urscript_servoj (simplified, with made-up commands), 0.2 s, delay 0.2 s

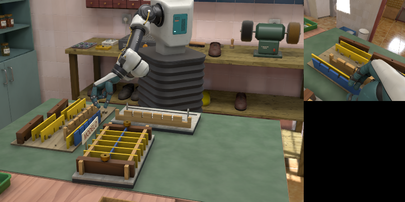R joints 31 32 79 -14 -98 109, 492 -590 108, 38 -21 -90, -47 -88 0, 13, tips 15 33 125, 23 61 125, 6 61 125, -10 40 66, -21 39 60. Torso joints 341. Base. Camera 1878 -1023 640, -85 40 -34, 43 90 0
servoj([0.5418, 0.5665, 1.3843, -0.2527, -1.7182, 1.9030])
rq_move(222)
set_thumb([0.015, 0.033, 0.125])
set_index([0.023, 0.061, 0.125])
set_middle([0.006, 0.061, 0.125])
set_ring([-0.010, 0.040, 0.066])
set_little([-0.021, 0.039, 0.060])
set_torso([0.341])
set_base([0.000, 0.000, 0.0000])

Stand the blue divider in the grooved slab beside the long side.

servoj([0.6204, 0.5691, 1.2061, -0.3081, -1.7356, 2.0387])
rq_move(221)
set_index([0.023, 0.060, 0.125])
